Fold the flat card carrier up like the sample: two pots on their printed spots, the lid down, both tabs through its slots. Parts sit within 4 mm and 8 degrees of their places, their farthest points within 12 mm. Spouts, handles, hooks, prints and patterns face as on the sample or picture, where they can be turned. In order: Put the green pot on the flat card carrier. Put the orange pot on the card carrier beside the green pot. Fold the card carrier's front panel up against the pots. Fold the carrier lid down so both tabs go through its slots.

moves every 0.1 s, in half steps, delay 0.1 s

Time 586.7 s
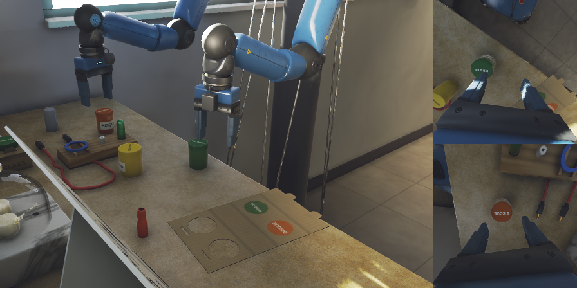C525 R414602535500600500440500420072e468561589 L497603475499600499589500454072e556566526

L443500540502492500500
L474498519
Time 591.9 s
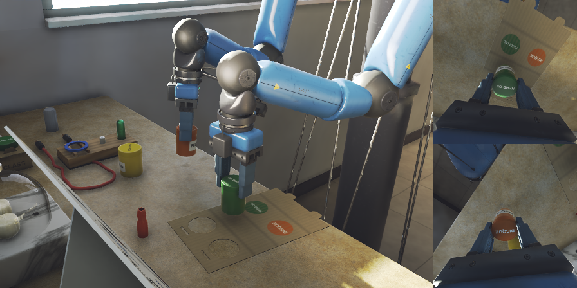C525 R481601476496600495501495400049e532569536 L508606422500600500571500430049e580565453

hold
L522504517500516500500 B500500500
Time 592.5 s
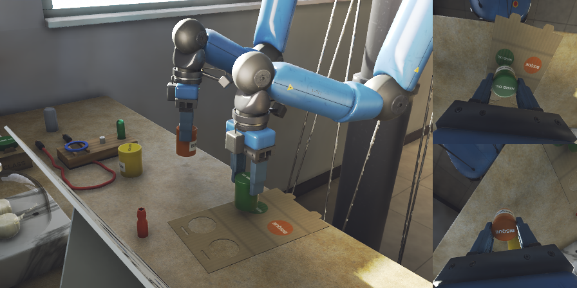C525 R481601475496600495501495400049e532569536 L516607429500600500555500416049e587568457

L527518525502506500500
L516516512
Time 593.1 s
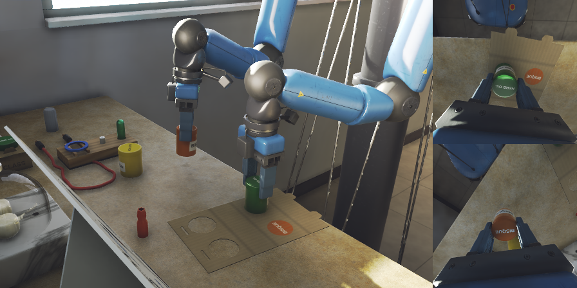C525 R481601475496600495501495400049e532569536 L521612434500600500550500414049e594570460

hold
hold
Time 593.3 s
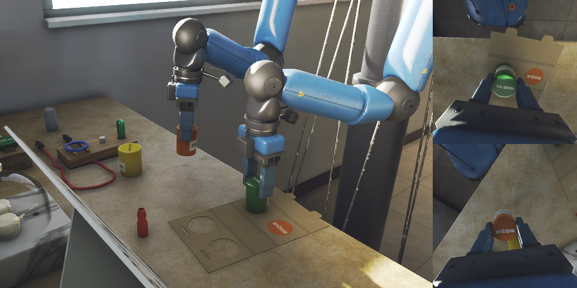C525 R481601476496600495501495400049e532569536 L521612434500600500550500414049e594570461

hold
hold
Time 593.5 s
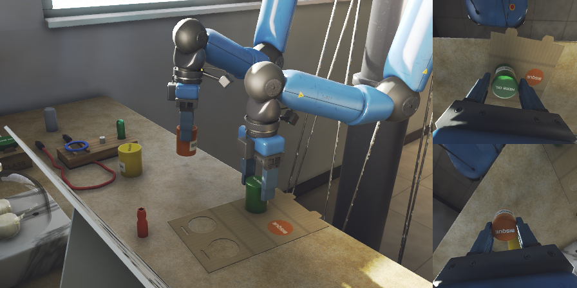C525 R481601476496600495501495400049e532569536 L521613434500600500550500414061e594570461

R503498494500498500500 L500494500
R517500463500490500500 L500468500499500504500
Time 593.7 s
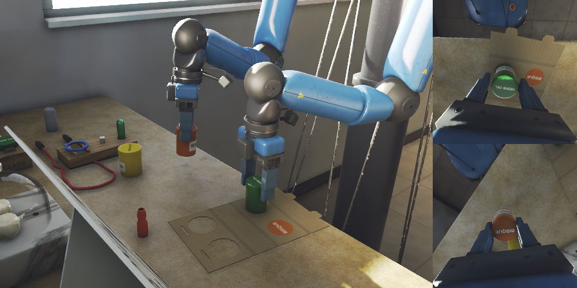C525 R481601475496600495501495400049e532569536 L521613434500600500550500414061e594570461

R533502429502482500500 L501444496497500508500
R539502412504478498500 L513450474495500509500
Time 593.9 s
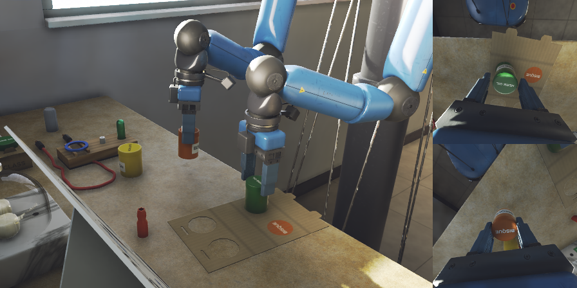C525 R483601470496600495506495400049e532568534 L521608434498600500550501414061e594570461

R541502410504476498500 L528468450495500507500
R541502410502476498500 L539486430
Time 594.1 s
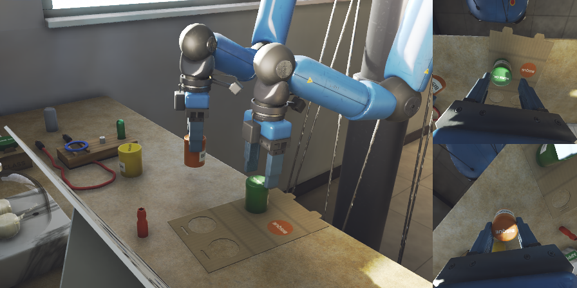C525 R488601460497600497515497401049e531566528 L523603430495600498550501414061e595570461

R541502410502476500500 L546496421
R541502410502476500500 L550500419498500500500
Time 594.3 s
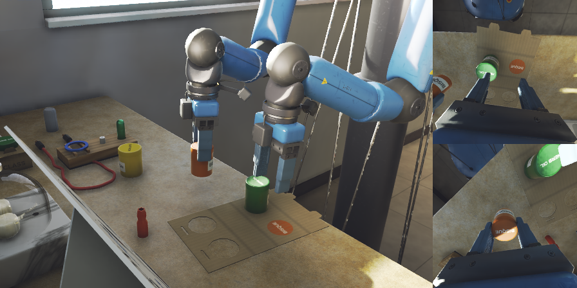C525 R492602450498600498524498403049e530564522 L527602422494600497550501414061e597571460

R543502412502476498500 L552500419
R547502413502476498500 L552500417498498498500
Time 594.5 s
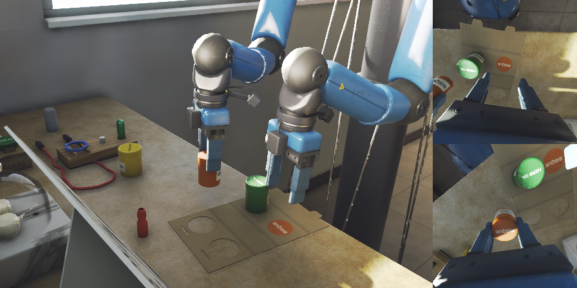C525 R497602440499600499533499406049e530561514 L533602413493600497550501413061e598571458

R552502417502478498500 L550500417498498496500
R557504426502480498500 L550500417
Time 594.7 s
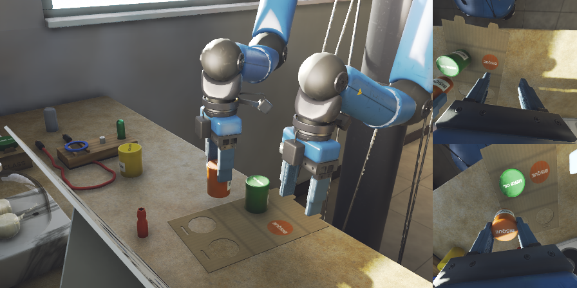C525 R502603431499600500541500409049e530556507 L538602404494600496551500414061e599570456

R562504437500482500500 L550498417499500496500
R568504447498484500500 L550498419
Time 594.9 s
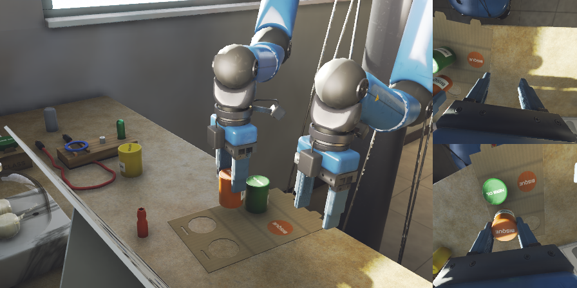C525 R508604423500600501548501412049e531552500 L544603394495600496551499414061e598570453

R571504455498484500500 L549498425499498496500
R569508469500486500500 L530500454
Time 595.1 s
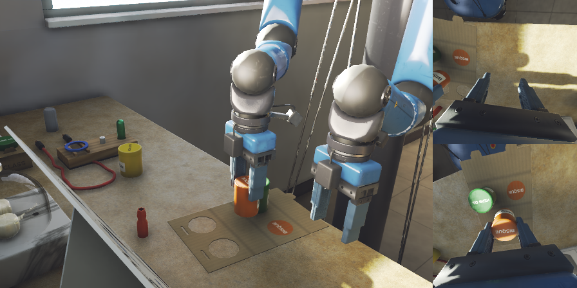C525 R516604417500600500553500415049e534549496 L549603386496600497551499414061e597569449

R563516486500490500500
R557522505 L500498500
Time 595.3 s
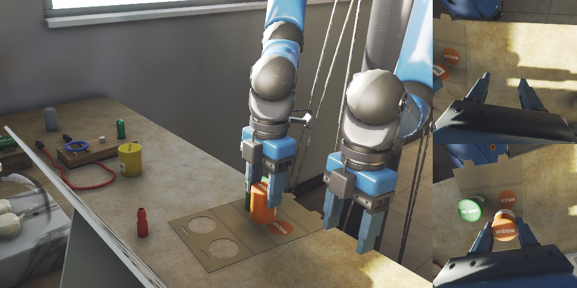C525 R524606414499600501557501418049e537547493 L552603381497600497551499414061e597568446

R549526518
R528518515
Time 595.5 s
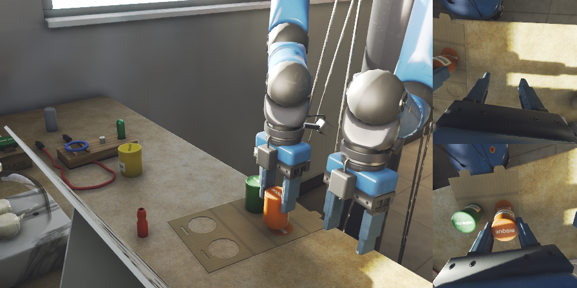C525 R530608415499600500558501419049e540548494 L552603381497600496551498414061e597568446

hold
hold
